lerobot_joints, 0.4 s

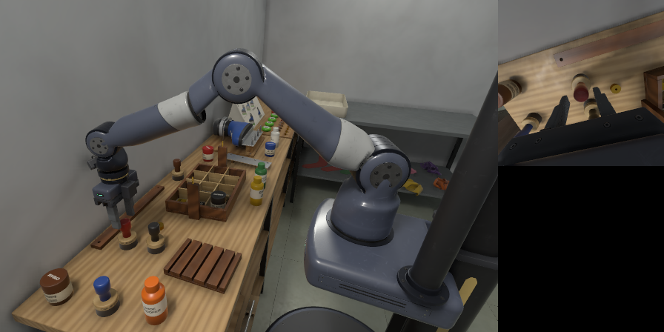R joints -18 66 47 0 67 11, 648 189 93, 0 -1 -100, 12 -99 1, 47. Torso joints 544. Base. Camera 146 635 564, 29 -84 -45, -93 -35 5
{"j1.pos": -17.9, "j2.pos": 65.8, "j3.pos": 47.1, "j4.pos": -0.5, "j5.pos": 67.4, "j6.pos": 11.4, "grip.pos": 43, "t1.pos": 544.2, "forward.pos": 0.0, "left.pos": 0.0, "turn_left.pos": 0.0}

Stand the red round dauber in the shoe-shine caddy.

{"j1.pos": -17.9, "j2.pos": 67.8, "j3.pos": 47.3, "j4.pos": -0.6, "j5.pos": 65.1, "j6.pos": 11.4, "grip.pos": 43, "t1.pos": 544.3, "forward.pos": -0.2, "left.pos": 0.0, "turn_left.pos": 0.0}
